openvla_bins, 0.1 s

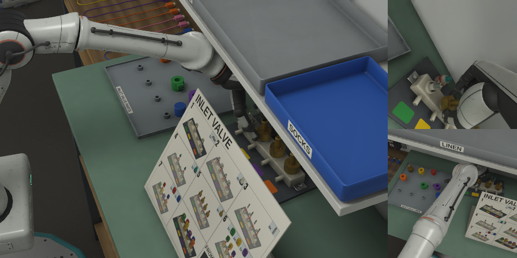R 177 1 1567, 26 91 32, 87 -36 33, 16, tips 20 40 176, 21 91 178, 9 62 100, -14 57 90, -30 56 81. Base. Camera 1130, -3 -74 -68

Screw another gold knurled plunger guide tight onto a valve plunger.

128 128 128 129 142 141 2 128 128 128 128 128 128 128 128 128 128 128 127 128 128 128 128 128 128
